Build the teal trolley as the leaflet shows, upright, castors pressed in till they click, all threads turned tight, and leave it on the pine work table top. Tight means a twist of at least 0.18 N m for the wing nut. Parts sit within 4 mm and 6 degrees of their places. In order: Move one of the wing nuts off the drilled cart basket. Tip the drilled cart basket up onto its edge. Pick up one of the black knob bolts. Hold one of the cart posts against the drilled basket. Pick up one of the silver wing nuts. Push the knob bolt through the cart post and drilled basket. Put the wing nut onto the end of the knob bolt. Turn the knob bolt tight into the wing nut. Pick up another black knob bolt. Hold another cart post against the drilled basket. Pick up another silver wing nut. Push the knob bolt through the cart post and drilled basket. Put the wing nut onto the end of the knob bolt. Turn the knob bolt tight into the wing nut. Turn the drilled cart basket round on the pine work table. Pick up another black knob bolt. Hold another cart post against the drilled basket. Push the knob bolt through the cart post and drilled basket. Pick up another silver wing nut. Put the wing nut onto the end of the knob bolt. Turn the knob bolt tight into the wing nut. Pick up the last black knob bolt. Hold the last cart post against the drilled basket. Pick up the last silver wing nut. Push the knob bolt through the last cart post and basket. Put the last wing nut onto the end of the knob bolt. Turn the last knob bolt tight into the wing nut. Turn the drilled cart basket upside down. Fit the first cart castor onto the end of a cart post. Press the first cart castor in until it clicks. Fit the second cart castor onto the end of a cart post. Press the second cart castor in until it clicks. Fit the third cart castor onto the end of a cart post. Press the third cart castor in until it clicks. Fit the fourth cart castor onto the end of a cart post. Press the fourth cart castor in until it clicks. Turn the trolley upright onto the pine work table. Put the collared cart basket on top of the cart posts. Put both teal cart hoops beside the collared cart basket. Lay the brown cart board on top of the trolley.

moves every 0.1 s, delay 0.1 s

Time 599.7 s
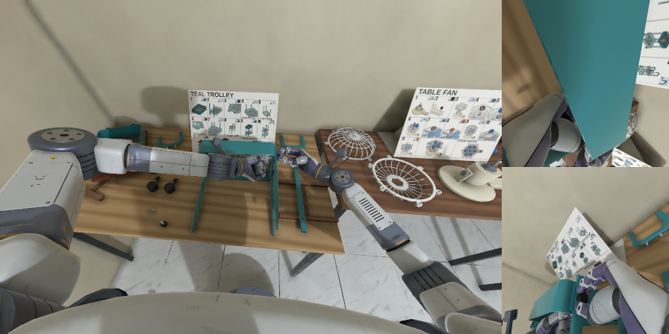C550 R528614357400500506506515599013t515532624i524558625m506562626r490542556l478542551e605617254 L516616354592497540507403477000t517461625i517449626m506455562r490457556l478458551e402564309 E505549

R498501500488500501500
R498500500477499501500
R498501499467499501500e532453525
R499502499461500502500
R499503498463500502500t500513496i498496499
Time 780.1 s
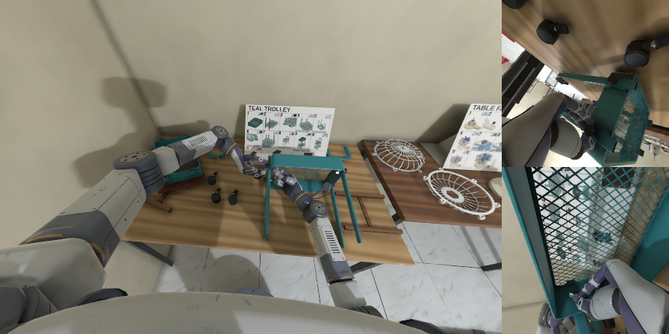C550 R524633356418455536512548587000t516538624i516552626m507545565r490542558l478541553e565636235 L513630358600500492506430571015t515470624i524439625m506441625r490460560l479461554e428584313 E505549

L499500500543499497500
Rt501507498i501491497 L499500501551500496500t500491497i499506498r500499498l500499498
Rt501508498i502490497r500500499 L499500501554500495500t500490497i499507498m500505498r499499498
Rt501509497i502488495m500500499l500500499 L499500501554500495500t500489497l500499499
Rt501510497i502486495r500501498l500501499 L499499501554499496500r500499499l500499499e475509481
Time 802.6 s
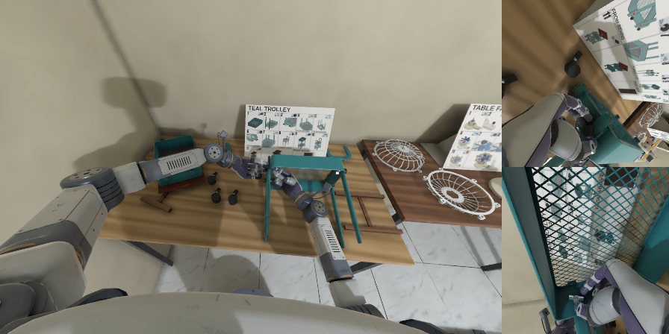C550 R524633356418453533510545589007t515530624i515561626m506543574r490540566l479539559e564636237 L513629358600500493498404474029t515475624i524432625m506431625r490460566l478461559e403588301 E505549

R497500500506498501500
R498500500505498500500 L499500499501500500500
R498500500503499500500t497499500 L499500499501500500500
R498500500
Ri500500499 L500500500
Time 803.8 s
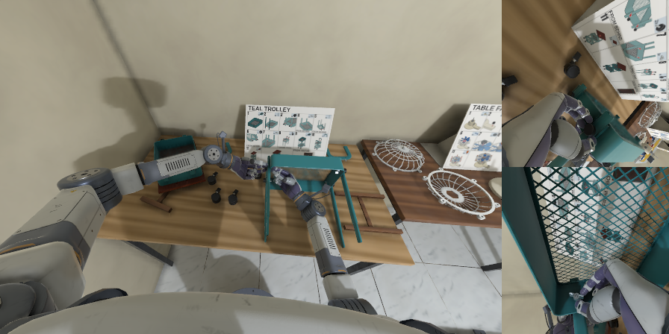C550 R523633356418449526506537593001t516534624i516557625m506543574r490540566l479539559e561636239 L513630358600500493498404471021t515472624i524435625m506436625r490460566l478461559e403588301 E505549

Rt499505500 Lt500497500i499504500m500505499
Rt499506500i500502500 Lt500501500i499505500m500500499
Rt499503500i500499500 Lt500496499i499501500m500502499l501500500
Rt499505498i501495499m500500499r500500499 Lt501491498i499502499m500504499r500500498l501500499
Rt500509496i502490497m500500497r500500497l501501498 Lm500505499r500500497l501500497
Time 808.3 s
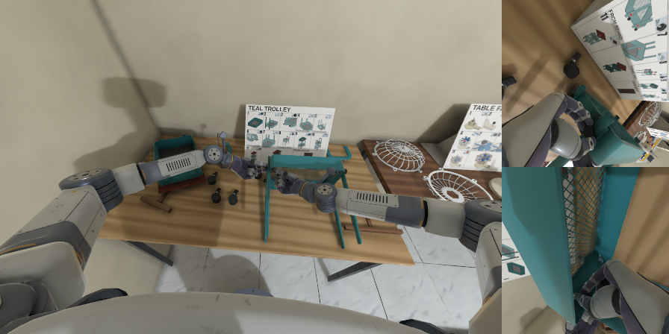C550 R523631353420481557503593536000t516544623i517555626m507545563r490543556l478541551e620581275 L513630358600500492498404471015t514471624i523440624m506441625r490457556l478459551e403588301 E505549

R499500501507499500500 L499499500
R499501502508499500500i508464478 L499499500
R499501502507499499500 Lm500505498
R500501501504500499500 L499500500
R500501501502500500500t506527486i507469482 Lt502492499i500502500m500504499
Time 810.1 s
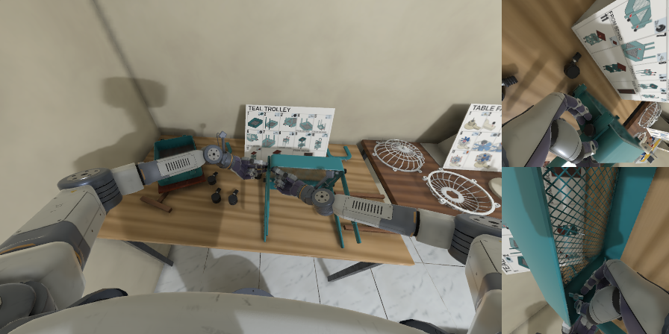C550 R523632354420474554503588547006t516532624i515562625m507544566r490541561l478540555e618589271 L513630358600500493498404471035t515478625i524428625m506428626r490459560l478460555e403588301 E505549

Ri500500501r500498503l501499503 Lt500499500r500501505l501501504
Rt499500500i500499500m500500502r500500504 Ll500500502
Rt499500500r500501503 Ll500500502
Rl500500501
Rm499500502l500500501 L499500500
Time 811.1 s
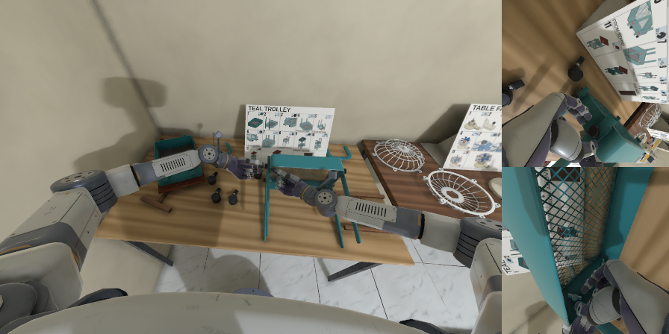C550 R526632352420474554503588547007t515532624i516562625m506544574r490540566l479539560e621589268 L506630358600500493498404471034t515477625i524428625m506428626r490460566l479461560e399588298 E505549

R504503478 L478500502
R502503474 L483500501
R500504472 L488499501
R500503476 L493500500
R500502483
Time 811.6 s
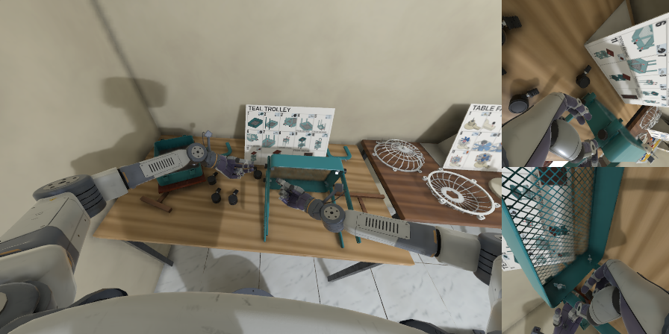C550 R527633340420474554503588547006t515532624i516562625m506543574r490540566l479539560e624590261 L498629359600500493498404471034t515477625i524428625m506428626r490460566l479461560e395588295 E505549

R500501491
hold
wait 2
Rt500498500i500502501m500500501
Rt499490502i500513503m499501510
Rt499475502i500526502m498514535
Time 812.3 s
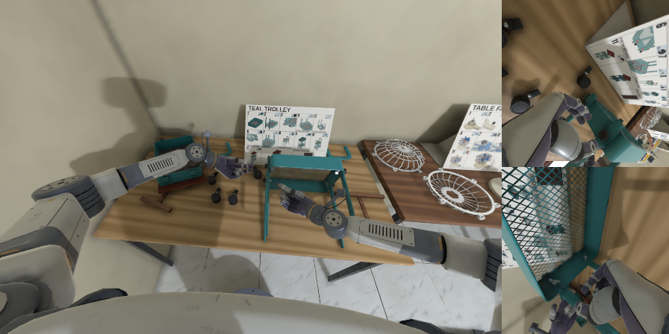C550 R527634336420474554503588547007t515531624i516563625m506543574r490540566l479539560e625590259 L498630359600500493498404471034t515477625i524428625m506428626r490460566l479461560e394588295 E505549

Rt500464500i503531500m498537547
Rt501467497i507529496m499557537
Ri506518496m502543516
Ri505508498m502526502
Rm502512499
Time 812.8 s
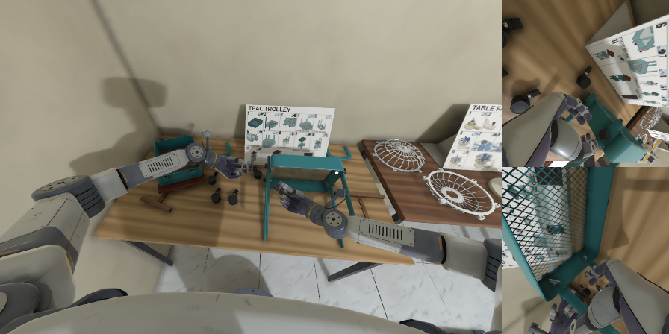C550 R527634337420474554503588547092t515491624i521600626m505595626r490540566l479539560e625590259 L498630359600500493498404471034t515477625i524428625m506428626r490460566l479461560e394588295 E505549

hold
R502498498501500499500t500511501i501488500m500489499 L500500500501500499500t500511500i499490500m500489500
R506493496502501498500i500488501m500488500 L500501501503501499500t500521500i499479500m500479500
R514485492504502496500t500507501i500495500m500489500 L501502501506502499500
R522476488506503494500t500504500i500498500 L502502501510504498500m500490499
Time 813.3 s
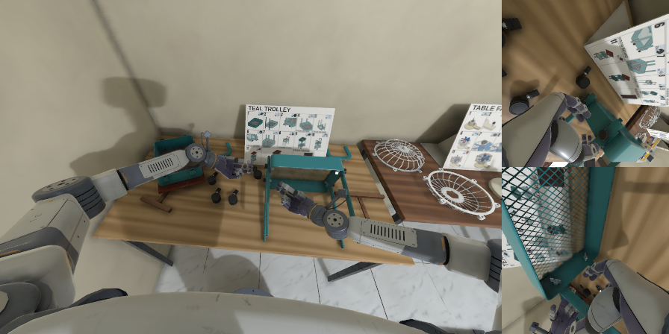C550 R528633336420475554505587548083t515497624i524594626m506596625r490540566l479539560e626589258 L498630359600500492497405469054t515487625i524418626m506418626r490460566l479461560e394588294 E505549

R530470484509504492500t500506501i500497500m500497500r500500499 L502502501513505498500e502507497
R535467481510504490500t500503500i500498500m500499500r499500500 L502502501515505498500
R538467481511504489500t500507500i500498500m500496500r500500499l500500499 L502503501516505498500
R538471483512504489500t500499499i500501500m500501500r500500501l500500501 L502503501515505498500
R538476485513503489500l500500501 L502503502516505498500
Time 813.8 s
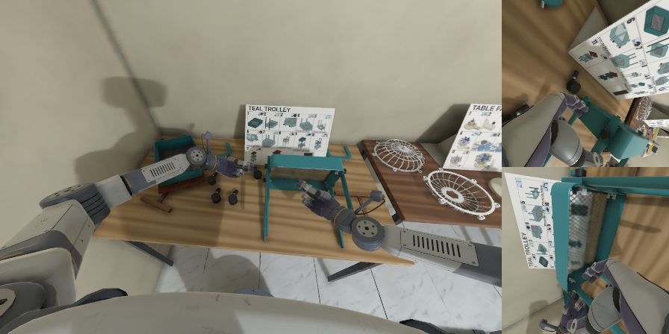C550 R547616326420480556524575562071t515505625i524591626m506590625r490540565l479539559e638570240 L499631359598499482490417445076t515499625i523407626m506408625r490460566l479461560e396595292 E505549

R538482488513502489500i500501500 L502503502517504498500
R536489491513501489500 L502504502517503499500
R534496493513501489500l500500499 L503503501517503499500
R533500496513500489500 L503503501517502499500
R531504500513499489500 L502503501517502499500
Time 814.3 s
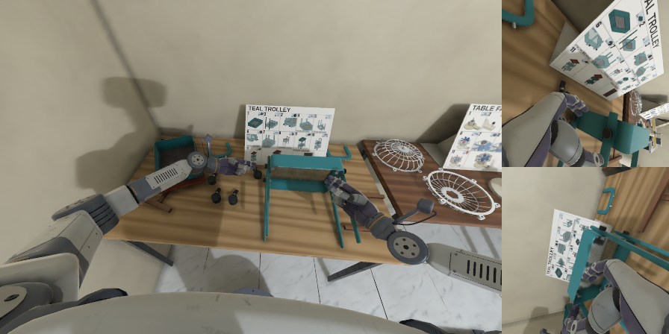C550 R565609321418484555539553575076t515502624i524592626m506592625r490540567l479539560e641561228 L500633360597503476483436425076t515499625i523407626m506408625r490460566l479461560e399601289 E505549

R527507504513498489500 L502503501517501500500
R524508507512498489500 L502503501517500501500
R520507510512497489500 L503502501516500501500
R516505513512496489500 L503502501516500501500e504510493
R513503517511495488500 L502503501516499502500
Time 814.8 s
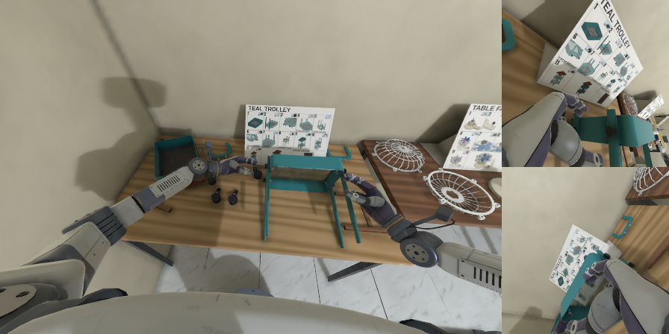C550 R580613324412490547544522587076t515502624i524592626m506592625r490540566l478539559e641561228 L501635360596513476482466408076t515499625i523407626m506408625r490460566l479461560e402609283 E505549

R512501519510495488500 L502503500517498503500
R510502521509494488500 L503502500516498503500
R510503522508493488500 L503502499515497504500
R513506524507492488500e497507521 L502502500515496504500
R516511525505492487500 L502502500515496505500
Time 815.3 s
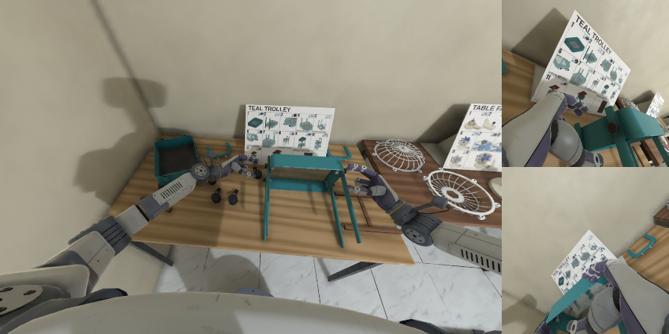C550 R585614333407502536536499593076t515502624i524592626m506592625r490540567l478539559e640565233 L503636361596524485486491401076t515499625i523407625m506408625r490460566l479461560e404613279 E505549

R519517526503491487500 L506503500513497505500
R522525526502491487500 L510505499510498504500
R524530526500491488500 L514506499507498502500
R524534524499492489500 L516506500
R519531521499493490500 L516506499
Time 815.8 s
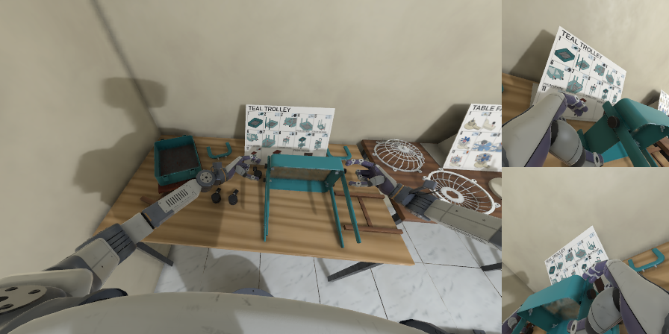C550 R596626346405522520518487598076t515502624i524592626m506592625r490540567l478539559e636571249 L506639361594533496491512401076t515499625i523407625m506408625r490460566l479461560e408618276 E505549

R510527516499495492500 L511504500
R500520511499497495500 L506502499
R491514507
R488508504500500499500
R490505502 L500500500
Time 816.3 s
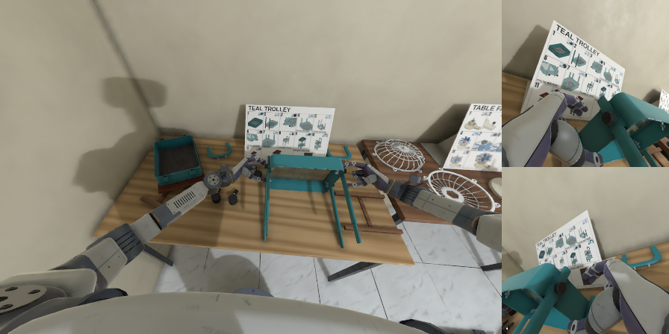C550 R599639354406533511508487599076t515502624i524592626m506592625r490540567l478539559e628579262 L512641361594533496492513401076t515499625i523407625m506408625r490460566l479461560e411619277 E505549

R494503501
R497501500
hold
hold
hold
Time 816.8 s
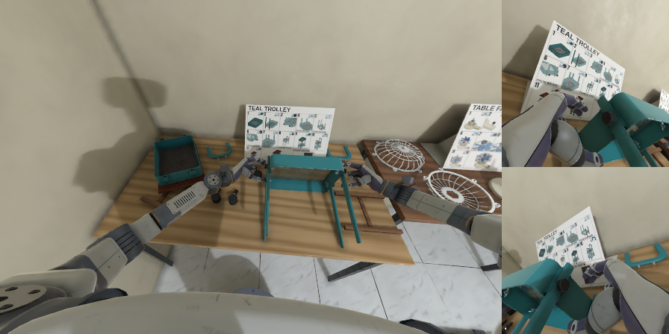C550 R596641354407534512508487599076t515502624i524592626m506592625r490540567l478539559e628580263 L512641361594533496492513401076t515499625i523407625m506408625r490460566l479461560e411619277 E505549

R499500500 L499500500 B500499500
R498500500 L497500501 B500497500
R496500501 L496500501 B500496500
R495500501 L495500500500500501500 B500494500
R492500501 L492500500 B500493500
R491500500 L491500501 B500491500
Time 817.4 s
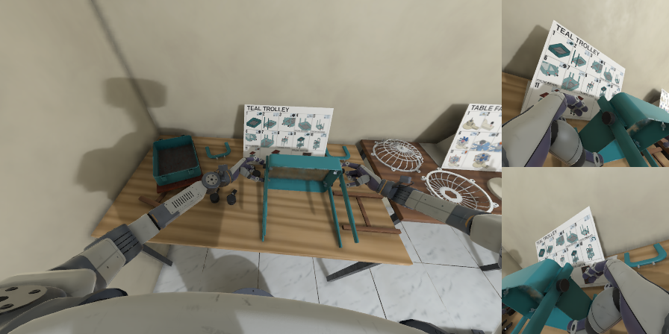C550 R594641354407534512508487599076t515502624i524592626m506592625r490540567l478539559e628580263 L509640361594534497492513401076t515499625i523407625m506408625r490460566l479461560e410619276 E505549

R490500500 L490500501 B500490500
R489500501 L489500501 B500488500
R487500501 L488500501 B500487500
R486500501 L486500501 B500486500
R486500501 L485500501 B500486500
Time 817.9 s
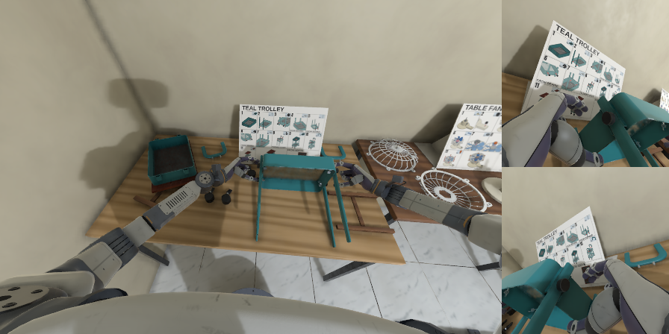C550 R588641355407534512508487599076t515502624i524592626m506592625r490540567l478539559e627580262 L503641362594534497492513401076t515499625i523407625m506408625r490460566l479461560e407619274 E505549

R485500502 L485500502 B500485500
R484500502 L485500501e494499496 B500485500
R484500501 L484500501e493498495 B500484501
R484500501 L484500501e494499495 B500484501
R484500501 L483500502e495499495 B500484500
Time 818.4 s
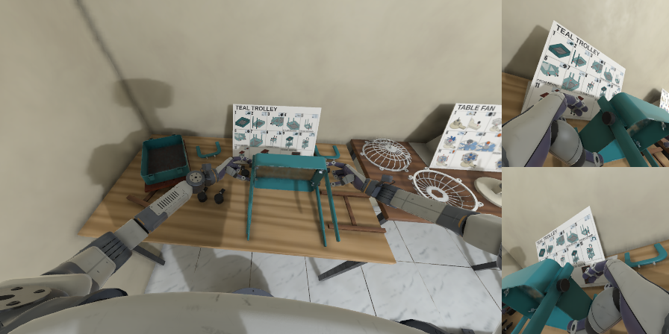C550 R578641356407534512508487599076t515502624i524592626m506592625r490540567l478539559e628581263 L494641362594534497492513401076t515499625i523407625m506408625r490460566l479461560e404619271 E505549

R484500501 L484500502e495499496 B500484500
R485500502 L485500501e495499496 B500485500
R485500501 L486501501e495500496 B500485500
R486500501 L486500501e496499497 B500486500
R487500501 L487500501e496499497 B500487500
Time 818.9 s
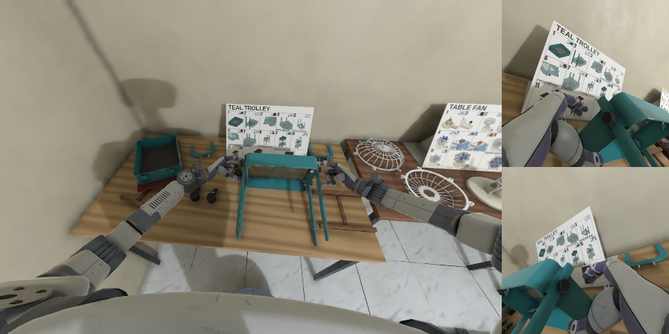C550 R570641356407534512508487599076t515502624i524592626m506592625r490540567l478539559e627582263 L486641363594534496492513401076t515499625i523407625m506408625r490460566l479461560e402618268 E505549

R488500501 L487500501e496499497 B500488500
R489500501 L489501501e497499498 B500489500
R490500501 L490500501e498499498 B500490500
R491500501 L492500501e498500498 B500492500
R494500500 L494500500e498500499 B500494500
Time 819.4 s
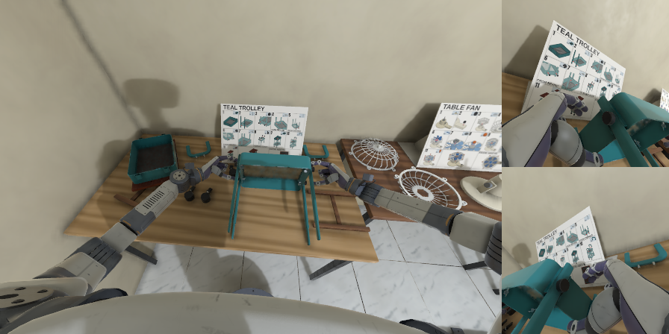C550 R565641357407534512508487599076t515502624i524592626m506592625r490540567l478539559e626583264 L480641364594534497492513401076t515499625i523407625m506408625r490460566l479461560e400618267 E505549

R496499500 L495500500e498499499 B500495500
R497499500 Le499499500
L498500501 B500499500
L499500501
R499500501
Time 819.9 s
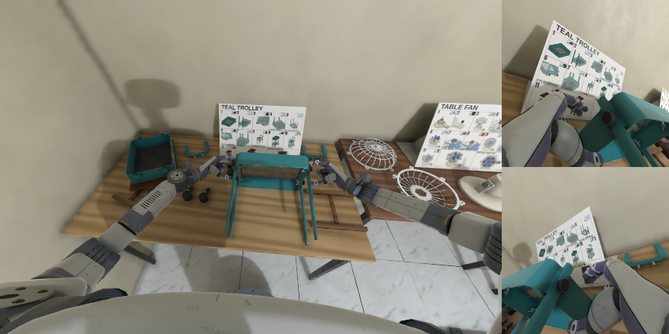C550 R563641357407534512508487599076t515502624i524592626m506592625r490540567l478539559e626583264 L478641364594534496492513401076t515499625i523407625m506408625r490460566l479461560e400618267 E505549

hold
hold
R498501500 L503501500
R495502500 L505502499
R491503500 L509503499
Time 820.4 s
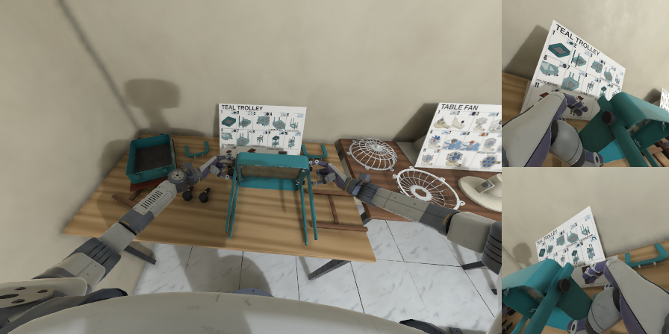C550 R562641357407534512508487599076t515502624i524592626m506592625r490540567l478539559e625584264 L479641364594534497492513401076t515499625i523407625m506408625r490460566l479461560e400618267 E505549

R488504500 L513504499
R487505501 L515504499
R487504501 L513505499
R491503501 L509504500
R494502501 L506502500
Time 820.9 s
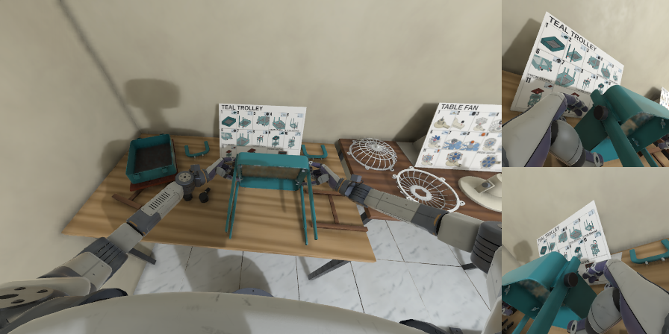C550 R556643357407534512508487599076t515502624i524592626m506592625r490540567l478539559e624586265 L486643363594534496492513401076t515499625i523407625m506408625r490460566l479461560e403620268 E505549

R497501501 L503501500
hold
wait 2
Rt500507500i500496499m500495500 Lt500497500i500504500m500505500
hold
Rt500507500i500495500m500495500 Li500504500m500505500
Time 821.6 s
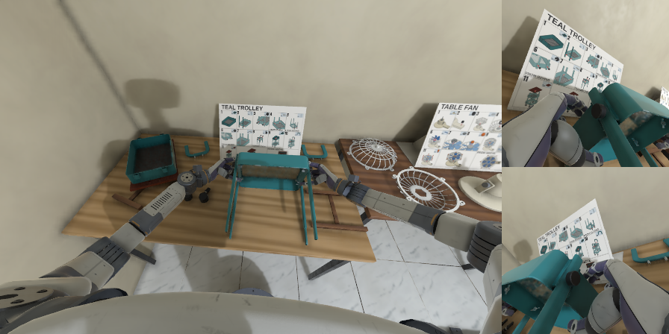C550 R555643358407534512508487599067t515506624i524589625m506589625r490540567l478539559e623587266 L487644363594534496492513401071t515497625i523410625m506412625r490460566l479461560e404620268 E505549

Rt500506500i500493500m500495500 Lt500497500i501504500m500505500
Rt500505500m500495500 Li501504500m500505500
Rt500505500i500494500m500495500 Lt500497500i500505500m500505500
Rt500504500i500500501m500495500 Lt500497500i500505500m500505500
Rt500503500i500498500m500499500r500500499 Lt500497500i500505500m499500500
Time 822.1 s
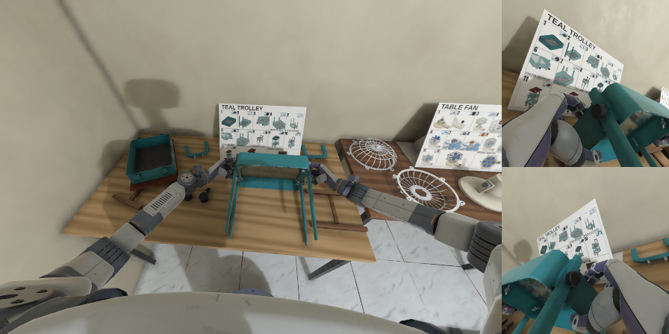C550 R555643358407534512508487599056t515512624i524583625m506583625r490540567l478539559e623587266 L487644363594534497492513401061t515493625i524417625m506417625r490460566l479461560e404620268 E505549

Rt500511499i499494499m500496499r500500497l501500498 Lt500497500i500505500m500499500
Rt501518498i499490499m500492498 Lt500497500i500499500
Rt501520497i499490499m500491498r500500497l501501497 Lt500497500i500499500
Rt501521497i499488499m500490498r500500497 Lt500496500
Rr500500497l500500498
Rr500500497l500500498 Lt500501500
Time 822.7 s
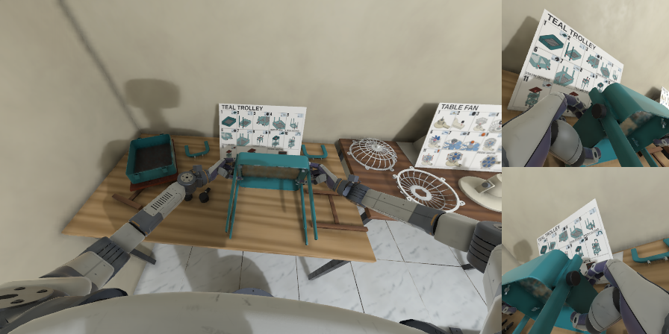C550 R555643358407534512508487599053t516515624i523582625m506582625r490540562l479540556e623587266 L487644363594534496492513401057t515489625i524417626m506416625r490460566l479461560e404620268 E505549

Rr500500497l500500498 Lt500494499i499504499m500504499l500500499
Lt501486498i499508499m500508498r500500497l501500497
Rt500520497r500501497l500501498 Lt501480497i499510499m500510498
Lr500500497l501499497
Lt501480497i499512499m500511498r500500497l501500497
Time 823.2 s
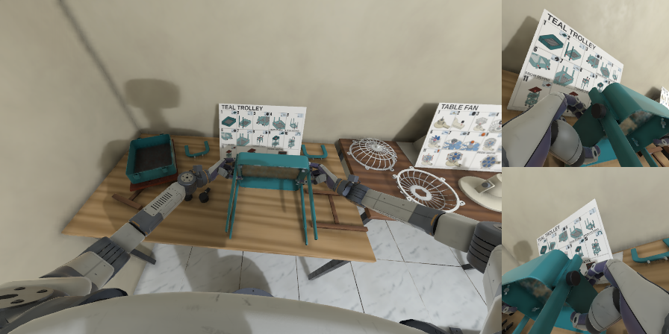C550 R555643358407534512508487599053t516515624i523582625m506582625r490540559l479540553e623587266 L487644363594534497492513401054t515486624i524418625m506418625r490460563l479461557e404620268 E505549

Ri500488499r499501499l500501498 Ll500500498
L500500500500500500500r500500497l500500498
hold
Rr500501499 Lt500480497r499499497l500499498
hold
L499499500
R501497500 L499497500r500499498l500499499
R501493500 L499493500
